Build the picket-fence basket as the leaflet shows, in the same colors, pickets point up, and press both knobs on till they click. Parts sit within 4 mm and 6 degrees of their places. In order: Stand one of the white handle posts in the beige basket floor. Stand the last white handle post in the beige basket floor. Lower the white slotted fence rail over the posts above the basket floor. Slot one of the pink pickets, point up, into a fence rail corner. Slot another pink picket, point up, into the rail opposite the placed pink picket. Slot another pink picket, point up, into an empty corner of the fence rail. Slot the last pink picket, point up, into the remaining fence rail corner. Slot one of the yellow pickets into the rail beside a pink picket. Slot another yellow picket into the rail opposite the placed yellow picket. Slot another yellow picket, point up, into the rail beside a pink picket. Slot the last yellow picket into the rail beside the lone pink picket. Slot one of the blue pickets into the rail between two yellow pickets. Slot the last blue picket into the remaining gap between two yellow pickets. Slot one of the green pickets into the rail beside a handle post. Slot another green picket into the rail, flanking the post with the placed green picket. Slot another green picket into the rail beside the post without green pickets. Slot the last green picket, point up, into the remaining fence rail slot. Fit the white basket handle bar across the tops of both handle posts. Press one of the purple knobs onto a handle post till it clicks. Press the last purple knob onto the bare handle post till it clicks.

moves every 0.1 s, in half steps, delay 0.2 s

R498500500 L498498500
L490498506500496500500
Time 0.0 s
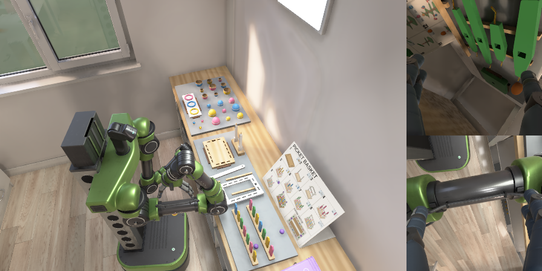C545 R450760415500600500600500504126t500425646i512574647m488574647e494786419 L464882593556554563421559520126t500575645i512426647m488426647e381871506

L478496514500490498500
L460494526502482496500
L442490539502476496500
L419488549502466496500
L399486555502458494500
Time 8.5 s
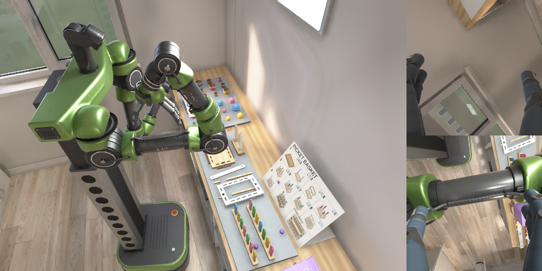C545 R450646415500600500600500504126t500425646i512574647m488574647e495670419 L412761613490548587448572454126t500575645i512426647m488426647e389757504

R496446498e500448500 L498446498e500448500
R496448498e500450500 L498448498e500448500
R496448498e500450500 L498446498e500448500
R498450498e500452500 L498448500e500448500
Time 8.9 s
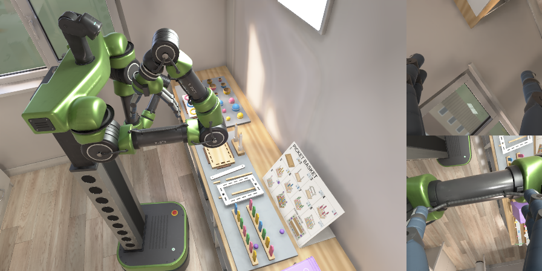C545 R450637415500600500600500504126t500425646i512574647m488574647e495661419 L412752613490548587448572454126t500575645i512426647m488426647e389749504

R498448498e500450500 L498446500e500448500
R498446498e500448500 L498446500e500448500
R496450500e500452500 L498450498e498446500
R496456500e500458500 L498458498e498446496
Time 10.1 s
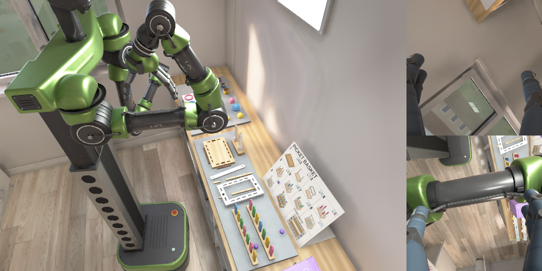C545 R450621415500600500600500504126t500425646i512574647m488574647e494646419 L412736613490548587448572454126t500575645i512426647m488426647e389731503

B520518543
B526524556
B528526560
B525524554
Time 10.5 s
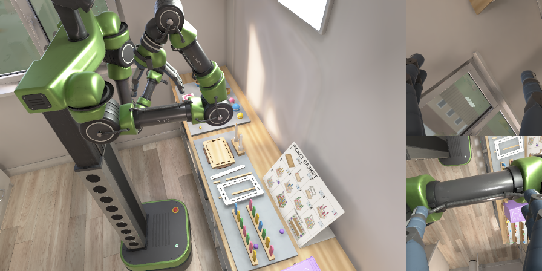C545 R460621427500600500599500515126t500425646i512574647m488574647e504646438 L402735620481548586453573450126t500575645i512426647m488426647e391731510

B518517539
B509508519
hold
hold
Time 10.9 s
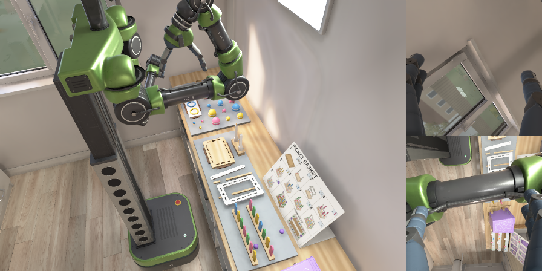C545 R473621450499600499596501526126t500425646i512574647m488574647e514646461 L392737634471548583459572444126t500575645i512426647m488426647e392731519

hold
hold
hold
hold
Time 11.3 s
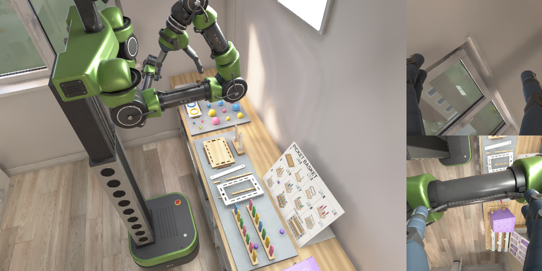C545 R470621444500600500597500526126t500425646i512574647m488574647e514646460 L391735629472547583460573445126t500575645i512426647m488426647e392731519

R497498505
hold
hold
hold
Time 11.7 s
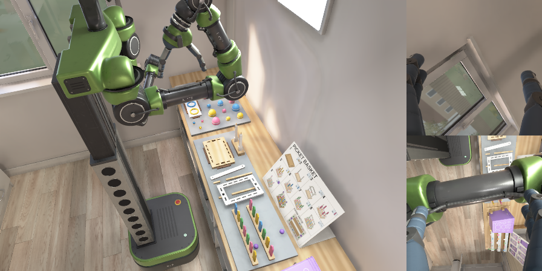C545 R472621448500600499597500526126t500425646i512574647m488574647e514646460 L392736632471548583459572444126t500575645i512426647m488426647e392731519

L498498498
hold
R504502501492498511500t500507500i500493500m500493500 L508506500500500498500t500492500i500508500m500508500
R507510495474494535500t500512500i500488500m500488500 L527514497500500492500t500488500i500512500m500512500
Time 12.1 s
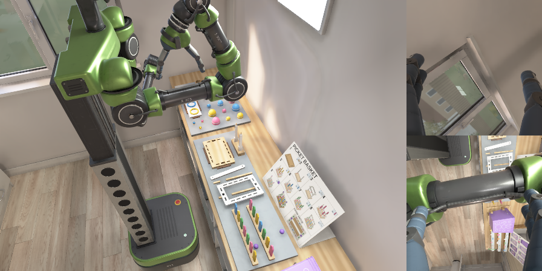C545 R471621446500600500597500526126t500425646i512574647m488574647e514646460 L391735631471548583459572444126t500575645i512426647m488426647e392731519

R514518491457488558500t500511500i500489500m500489500 L551528490499502484500t500488500i500511500m500511500
R525522489446484572500t500511499i500490499m500490499 L579540486499504477500t500489500i500511500m500511500
R537522491442480574500t500511500i500489500m500489500 L599552476496504473500t500489500i500511500m500511500
R544522493440478573500t500511500i500489500m500489500 L616560465494504468500t500489500i500511500m500511500
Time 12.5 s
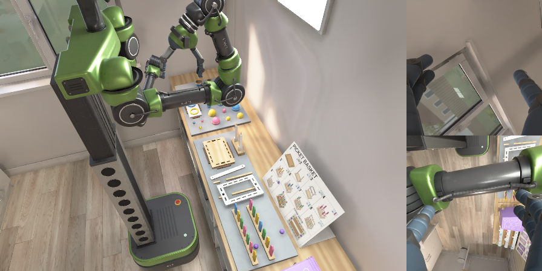C545 R473623445474595480591531528106t500438646i512561647m488561647e510661463 L399740630475550583464575444105t500562646i512439647m488439647e391731519

R550524496438476571500t500512500i500488500m500488500 L622566454491504465500t500489500i500511500m500511500
R555528499439472569500t500511500i500489500m500489500 L626568445489506465500t500489500i500511500m500511500
R561534502439468567500t500511500i500489500m500489500 L626568436487508467500t500489500i500511500m500511500
R569542504439466567500t500511500i500489500m500489500 L627566429485508466500t500489500i500511500m500511500
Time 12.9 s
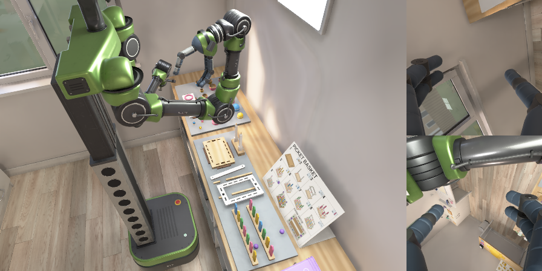C545 R480626443447568450569569521081t500450646i512549647m488549647e502679465 L416749625485556582476578442082t500550646i512451647m488451647e388731518

R574550507439464567500i500494500m500494500 L625564422484510468500t500489500i500512500m500512500
R580562509441462565500t500502500i500498500m500498500 L623562418484512470500t500488500i500512500m500512500
R582572507443458566500t500506499i500495499m500495499 L620560413483512472500t500489500i500512500m500512500
R583586505445456566500t500517496i500486498m500486498 L617558408481514472500t500492498i500506499m500506499
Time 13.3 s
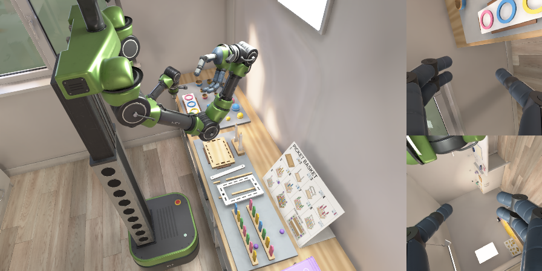C545 R493633444443515419529596498059t500462646i512538647m488538647e482707461 L441762611501564577488576436052t500535646i512466647m488466647e382730520

R581596503447454569500t500504500i500497500m500497500 L616556404482514470500t500497500i500503500m500503500
R578608498451454569500t500496501i500502501m500502501 L613554401482514470500t500492498i500506499m500506499
R575620491455454570500i500506501m500506501 L612554397480514469500t500484495i500513497m500513497
R573630485458454573500 L608552394480514469500t500497499i500503499m500503499
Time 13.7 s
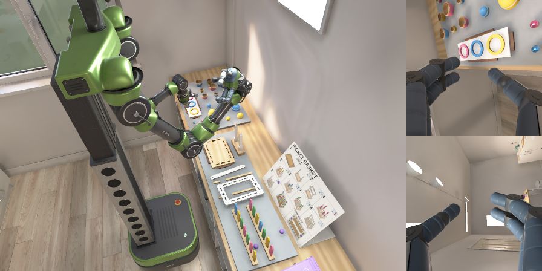C545 R506645445464475410498596474043t500471644i512531646m488531646e466720453 L459771598515570570494572430039t500528645i512472647m488472647e380730523

R568640477462452576500 L606552391480514469500t500505502i500497501m500497501
R562648468467452579500 L605550389478512469500
R555654462473454580500 L603548387478510469500
R547656459477456581500 L604546385476508468500
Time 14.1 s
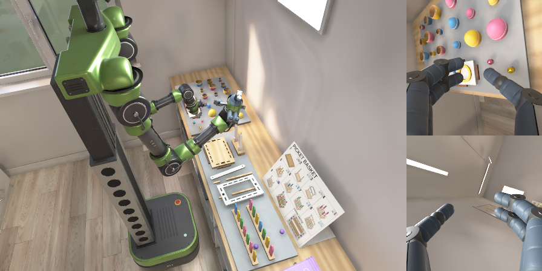C545 R520666443506446416470579447055t500463646i512536647m488536647e443730439 L477780580532573561501564423030t500524645i512476646m488476646e379731527

R543658460480458584500 L600546382474506466500t500501500
R538660463486460585500 L600546382472504466500
R537662471490462586500 L599544380471502463500
R535660481495464583500 L599542380471498463500
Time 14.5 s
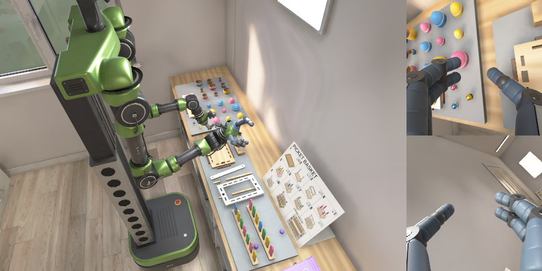C545 R530692436552449431455552427055t500463646i512536647m488536647e419732424 L495788560547573550508552415035t500527646i512474647m488474647e382732531

R534660493495466581500 L596542381469494463500
R536660503498468579500 L592540384469490463500
R534656511497470575500 L584536391469488463500
R534648515498474569500 L573532403470484465500
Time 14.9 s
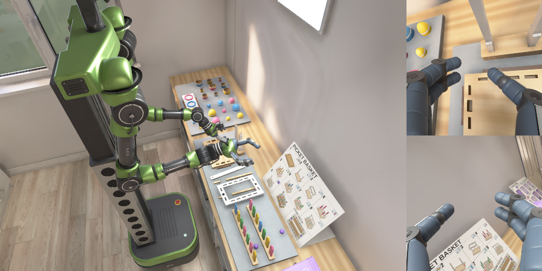C545 R537720434582479447452526416055t500463646i512536647m488536647e403730419 L511795540560570539519535408036t500527646i512474647m488474647e389732534

R531642519497476565500 L562526419474484470500
R528640520497476563500 L546520438479484475500
R528644522497476565500 L531512458485488483500
R526646524497476565500 L515506477
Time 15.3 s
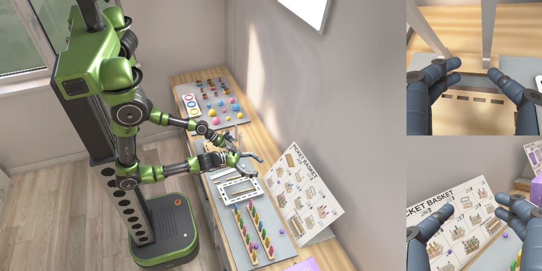C545 R544749437591517462460504408055t500463646i512536647m488536647e403730422 L525801523570563534533513407036t500527646i512474647m488474647e401733534

R523646525496476567500
R519646526495476571500
R515640524495474573500
R512632523497472575500
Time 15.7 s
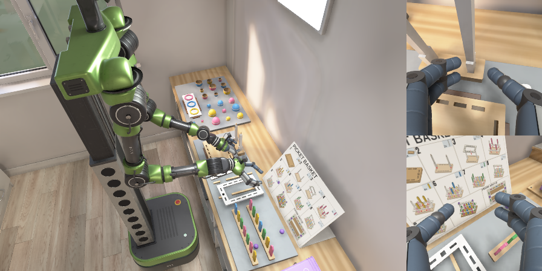C545 R548775442582550473475489404055t500463646i512536647m488536647e414732426 L527802520571561534537509407036t500527646i512474647m488474647e403732533

R506618520497472575500
R499602516496472577500
R492582511496472577500
R485560503496472579500
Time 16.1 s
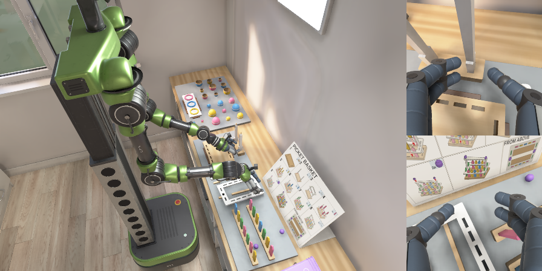C545 R549797446558580483497480402055t500463646i512536647m488536647e432732429 L527802520571561534537509407036t500527646i512474647m488474647e403732533

R480536498496472577500
R475512491497472575500
R476498489497478563500
R483492492498486540500
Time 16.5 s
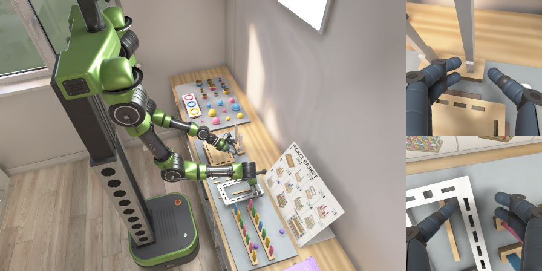C545 R547806446526596487519482404055t500463646i512536647m488536647e449730430 L527802520571561534536509407036t500527646i512474647m488474647e403733533

hold
R494496499
hold
hold
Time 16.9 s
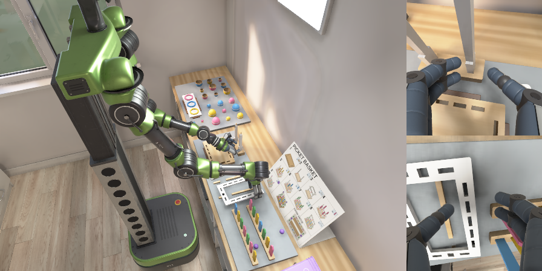C545 R544806445504599487531486406055t500463646i512536647m488536647e463725430 L527802520571561534536509407036t500527646i512474647m488474647e403733533

hold
hold
L500504508
L501508515498500498500
L499508514
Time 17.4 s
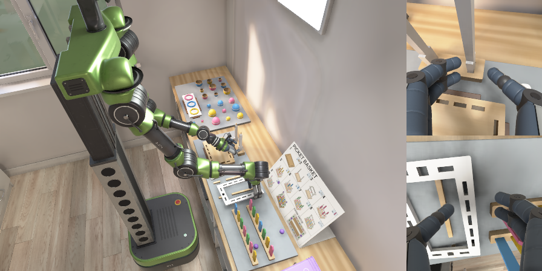C545 R544806444504599487530486406055t500463646i512536647m488536647e463725430 L527802520571561534536509407036t500527646i512474647m488474647e403733533

L498504510
hold
hold
hold
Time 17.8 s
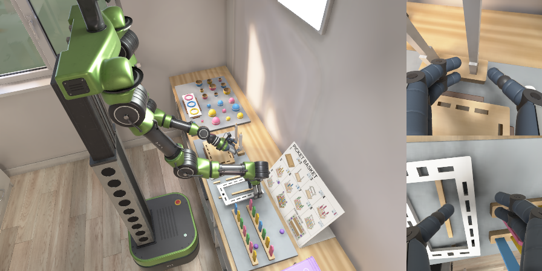C545 R544806444504599487530486406055t500463646i512536647m488536647e463725430 L527804522572561533537508407036t500527646i512474647m488474647e403732533

L498498500
hold
L502500500t500495500i500505500m500505500
L507506504
L516514510t500495500i500505500m500506500
L524522513t500495500i500506500m500506500
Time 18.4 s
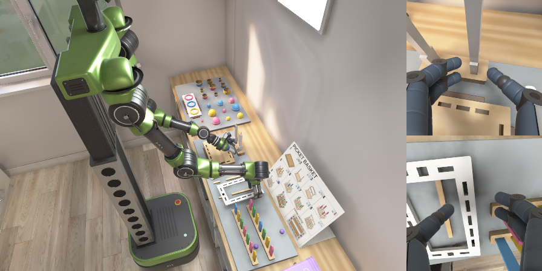C545 R544806444504599487530486406055t500463646i512536647m488536647e463725430 L528804522572561533537508407030t500524646i512477647m488477647e404732533

L528522514t500495500i500505500m500505500
L526522514t500495500i500506500m500506500
L518514510t500495500i500506500m500506500
L509508506t500495500i500506500m500506500
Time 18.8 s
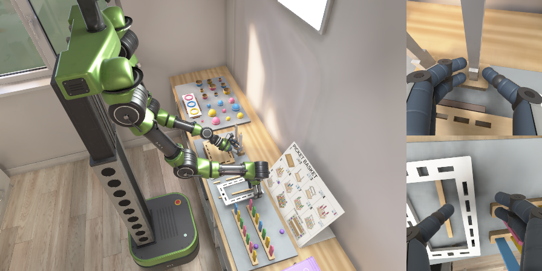C545 R544806444504599487530486406055t500463646i512536647m488536647e463725430 L532807524572561533536508407019t500519646i512482647m488482647e408732533

Lt500495500i500506500m500506500
Lt500495500i500506500m500506500
Lt500494498i500505498m500504498
Lt500483492i500513494m500513494
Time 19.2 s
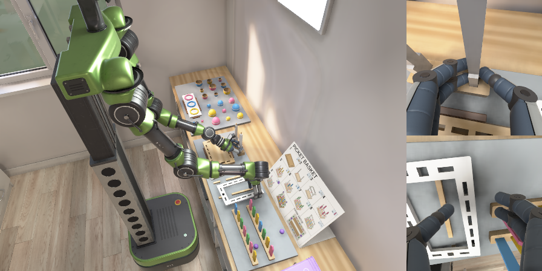C545 R544806444504599487530486406055t500463646i512536647m488536647e463725430 L534809525572561534537508407009t500514646i512488647m488488647e412731532

Lt500473484i500521489m500521489
Lt500470481i500524487m500524487
Lt500471482i500524487m500525487
Lt500472483i500525487
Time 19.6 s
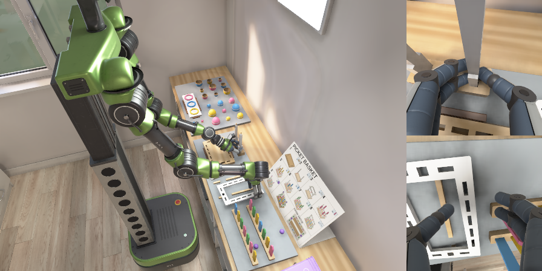C545 R544806444504599487530486406055t500463646i512536647m488536647e463725430 L534809525572561533537508407005t500512645i512489647m488489647e412731532

hold
hold
hold
L496496501
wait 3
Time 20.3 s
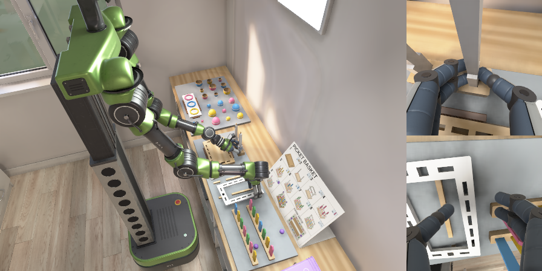C545 R544806444504599487530486406055t500463646i512536647m488536647e463725430 L534809525572561533537508407005t500511644i512489647m488489647e412731533

L498476500
L494452499
L484428490500498498500
L468422477501498496500
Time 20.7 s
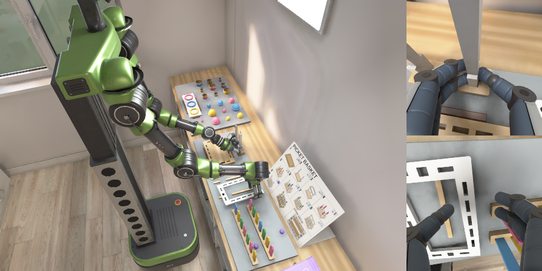C545 R544806444504599487530486406055t500463646i512536647m488536647e463725430 L534807525572561533537508407005t500511644i512489647m488489647e411732533

L449436461
L437456450500498498500
L430478444500496500500
L428492444
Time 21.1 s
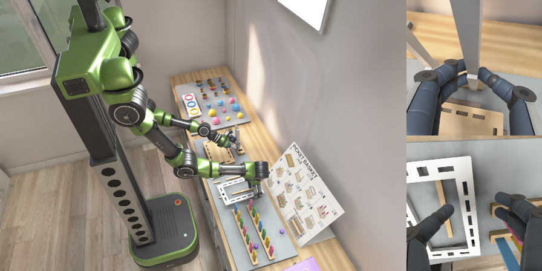C545 R544806444504599487530486406055t500463646i512536647m488536647e463725430 L527795520573560534538508408005t500511644i512489647m488489647e399733534

L428502444
L428508444500500500500t500473484
L429518446502502500500
L435528450502502502500
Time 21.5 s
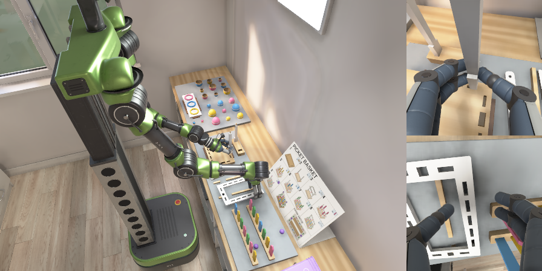C545 R544806444504599487530486406055t500463646i512536647m488536647e463725430 L515795510572560536539508408005t500511644i512489647m488489647e392733537

L452538464
L470542477501500504500
L486530491
hold
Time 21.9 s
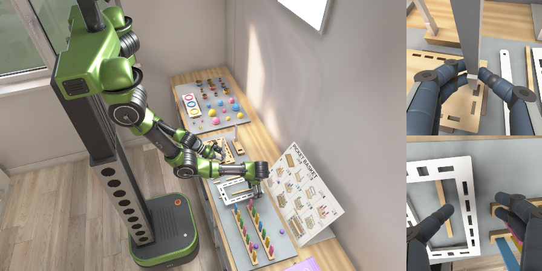C545 R544806444504599487530486406055t500463646i512536647m488536647e463725430 L507799504572560536538509408005t500512644i512489647m488489647e389732539

hold
L498500500
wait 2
L500504498
L502510498498500498500
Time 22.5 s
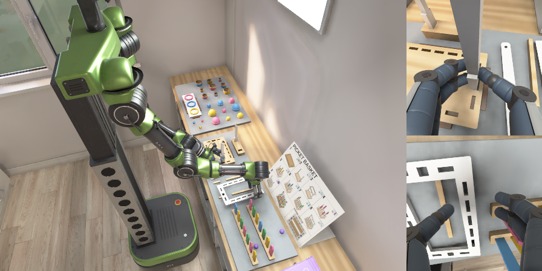C545 R544806444504599487530486406055t500463646i512536647m488536647e463725430 L506802503571561536538510408005t500511644i512489647m488489647e390732538

L502516498
L500520498
L500522500
L498524500
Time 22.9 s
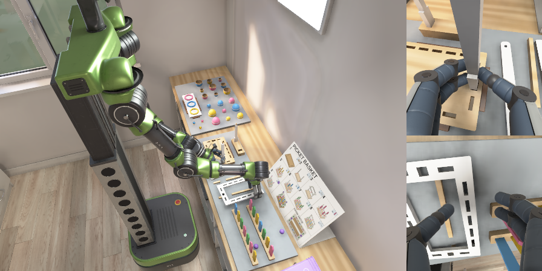C545 R544806444504599487530486406055t500463646i512536647m488536647e463725430 L506804503571561536538509408005t500511644i512489647m488489647e391732538

L498518500
hold
L498502500
hold
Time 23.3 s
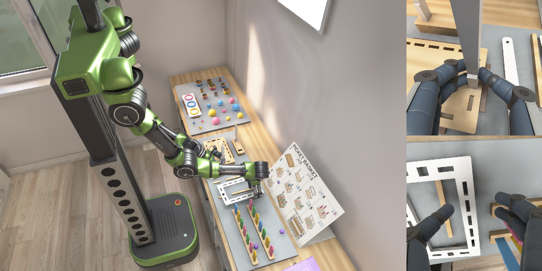C545 R544806444504599487530486406055t500463646i512536647m488536647e463725430 L506808503571560536538509408005t500511644i512489647m488489647e393733537

hold
Lt500486494i500514494m500514494
L498502502t500499500i500501500m500501500
Lt500501500i500499500m500499500
Lt500502500i500497500m500497500
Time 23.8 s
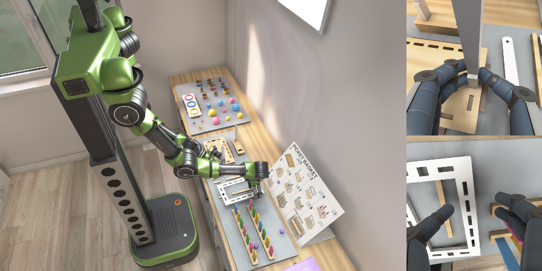C545 R544806444504599487530486406055t500463646i512536647m488536647e463725430 L506808503571560535538509408007t500513645i512489647m488489647e393733537

Lt500503499i500497499m500496499
L496496499t500508499i500491499m500491499
L481484492t500514500i500487500m500487500
L464466484t500510501i500489500
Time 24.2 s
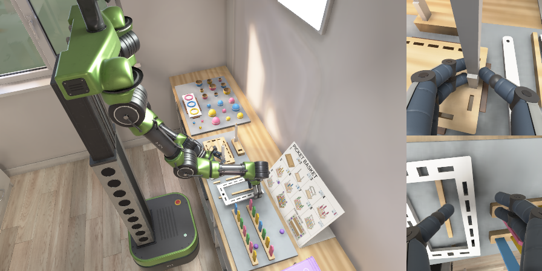C545 R544806444504599487530486406055t500463646i512536647m488536647e463725430 L506808503571561535538509408015t500517645i512485646m488484646e393733537

L442448482500506498500m500494500
L435436490502512498500i500498500
L446442523504510501500
L472454557504502503500
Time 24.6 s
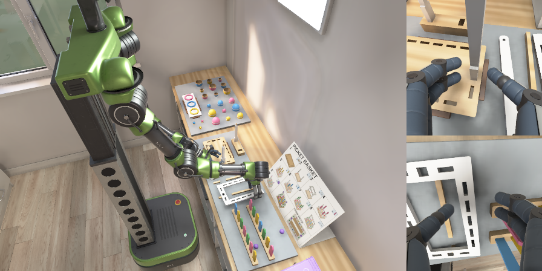C545 R544806444504599487530486406055t500463646i512536647m488536647e463725430 L499801500572560534536509407035t500527645i512474647m488474646e386732542

L501470582503496505500
L518482588503494505500
L529490586503494505500
L536494583502494502500
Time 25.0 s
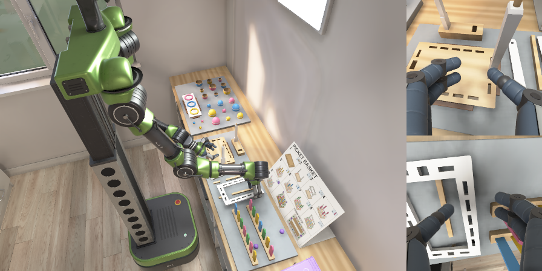C545 R544806445504599487530486406055t500463646i512536647m488536647e464725430 L497795511571561535535512407035t500527645i512474647m488474646e378730544

L542496582
L547500579500496498500
L553504577498498498500
L558512573497500495500
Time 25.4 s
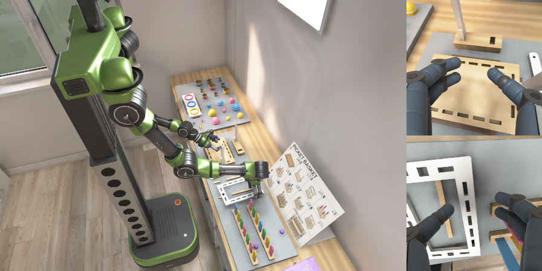C545 R544806444504599487530486406055t500463646i512536647m488536647e464725430 L502795523569562537537513408036t500527645i512474647m488474646e377730540

L564522566495502495500
L565530559
L556532544496502497500
L544528532498502498500
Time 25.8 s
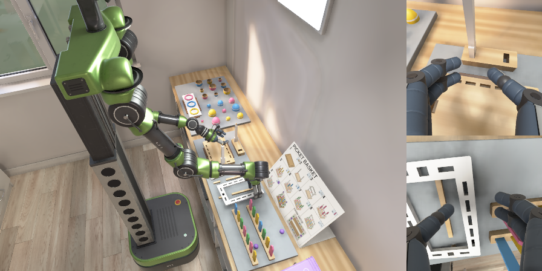C545 R544806444504599487530486406055t500463646i512536647m488536647e464725430 L514798536571561535537510408036t500527645i512474647m488474646e387732535

L525520517
hold
hold
hold
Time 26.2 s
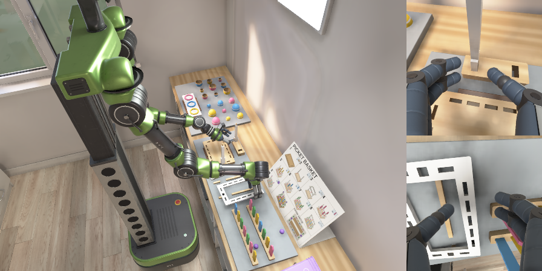C545 R544806445504599487530486406055t500463646i512536647m488536647e463725430 L520802541572561534537508407036t500527645i512474647m488474646e394733534

hold
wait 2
L498500498
hold
hold
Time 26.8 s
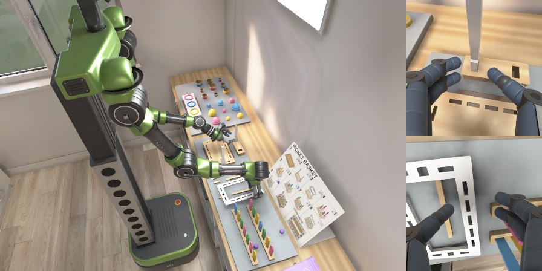C545 R544806444504599487530486406055t500463646i512536647m488536647e463725430 L520802541572561534537509407036t500527645i512474647m488474646e394733534

hold
L511510508t500496500i500504500m500504500
L524522513t500495500i500505500
L533528517t500495500i500505500m500504500
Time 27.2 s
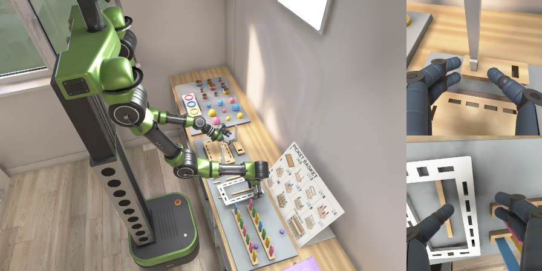C545 R544806444504599487530486406055t500463646i512536647m488536647e463725430 L521803540572561534537509407034t500526645i512475647m488475646e395733534

L535528518t500495500i500505500m500504500
L529524516t500495500i500505500m500504500
L522520513t500495500i500505500m500504500
L513512507t500495500i500505500m500504500
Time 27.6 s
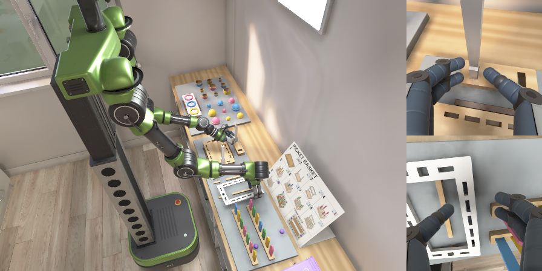C545 R544806444504599487530486406055t500463646i512536647m488536647e463725430 L526808543572561534537509407022t500520645i512481647m488480646e403732535

Lt500495500i500505500m500504500
Lt500495500i500505500m500504500
Lt500495500i500505500m500504500
Lt500499500i500502500m500504500
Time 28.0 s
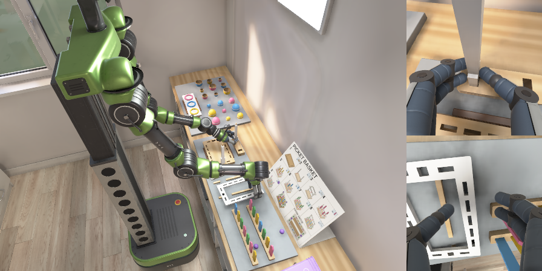C545 R544806444504599487530486406055t500463646i512536647m488536647e463725430 L528809544572561534537509407012t500514646i512486647m488484646e406732535

Lt500501499i500500499m500504500
Lt500501499i500500499m500505500
Lt500492497i500506498m500503499
Lt500480491i500515494m500511495
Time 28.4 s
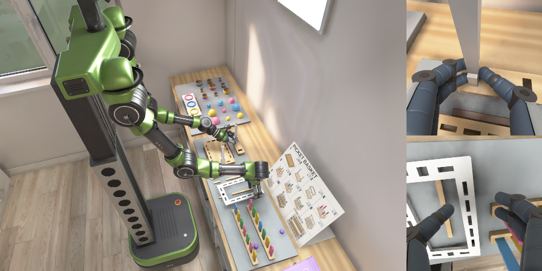C545 R544806444504599487530486406055t500463646i512536647m488536647e463725430 L528809544572561534537509407010t500515646i512487647m488487647e406732535

Lt500471484i500523490m500519490
Lt500470482i500525488m500522488
Lt500472484
hold
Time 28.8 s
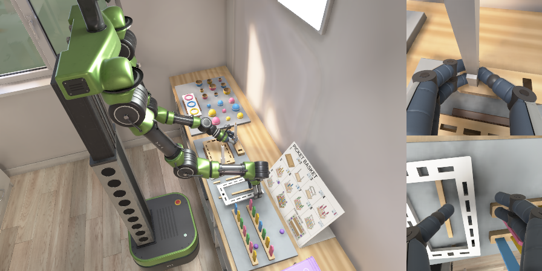C545 R544806444504599487530486406055t500463646i512536647m488536647e463725430 L528809544572561534537509407006t500511644i512488646m488488646e406732535

hold
L498476502
L496454501
L481430502501500496500
L460422506502500492500
